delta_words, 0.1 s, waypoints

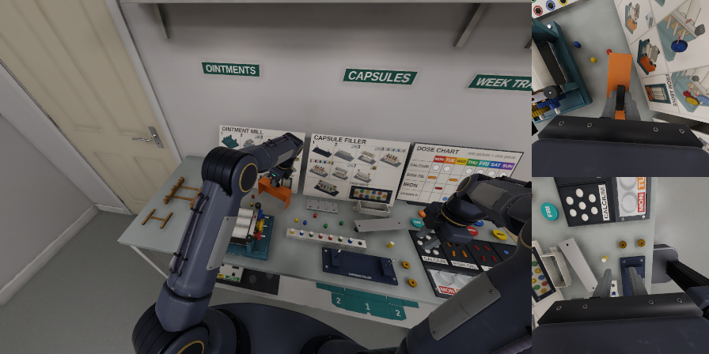R 491 533 273, -1 100 0, -18 0 -98, 31. L 41 573 560, -20 97 14, 58 0 81, 13. Base. Camera 706, 0 69 72, 100 0 0

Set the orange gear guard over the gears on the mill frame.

R right 0 L left 8 up 83 near 33 cw 12 close 13 B500500500
